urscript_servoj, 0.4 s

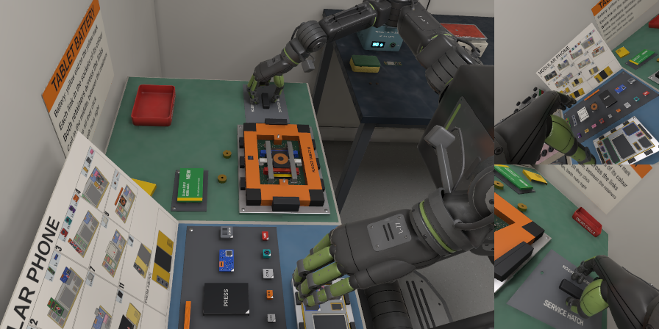R joints 118 86 -125 116 67 -52 38, 445 -393 8, 0 0 -100, 100 0 0, 33, tips 15 23 124, 24 71 125, 7 71 125, -10 40 63, -22 40 57. L joints 113 70 -72 118 88 -97 47, 409 295 248, 0 0 -100, -100 0 0, 96, tips 15 12 123, 21 -106 124, 4 -106 125, -13 -107 122, -28 -104 102. Torso joints 333. Base. Camera 577 536 710, -7 -68 -73, -100 3 7
servoj([2.0619, 1.5084, -2.1753, 2.0300, 1.1666, -0.9079, 0.6631]) # right
rq_move(168) # right
set_thumb([0.015, 0.023, 0.124]) # right
set_index([0.024, 0.071, 0.125]) # right
set_middle([0.007, 0.071, 0.125]) # right
set_ring([-0.010, 0.040, 0.063]) # right
set_little([-0.022, 0.040, 0.057]) # right
servoj([1.9794, 1.2180, -1.2547, 2.0538, 1.5432, -1.6890, 0.8227]) # left
rq_move(0) # left
set_thumb([0.015, 0.012, 0.123]) # left
set_index([0.021, -0.106, 0.124]) # left
set_middle([0.004, -0.106, 0.125]) # left
set_ring([-0.013, -0.107, 0.122]) # left
set_little([-0.028, -0.104, 0.102]) # left
set_torso([0.333])
set_base([0.000, 0.000, 0.0000])

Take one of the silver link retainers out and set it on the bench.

servoj([2.0701, 1.5094, -2.1640, 2.0287, 1.1819, -0.9229, 0.6521]) # right
set_index([0.024, 0.070, 0.125]) # right
set_ring([-0.010, 0.040, 0.065]) # right
set_little([-0.022, 0.040, 0.059]) # right
set_base([0.000, 0.000, 0.0002])
